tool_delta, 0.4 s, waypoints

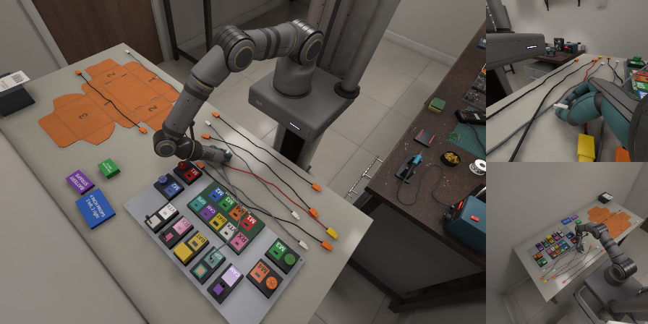R -19 688 517, 42 70 58, 84 -5 -54, 0, tips 16 31 103, 14 48 103, 5 36 58. Base. Camera 696, 4 82 58, 100 -5 0

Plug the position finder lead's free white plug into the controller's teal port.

R499500501500500500500t498509497i501491497m500500496
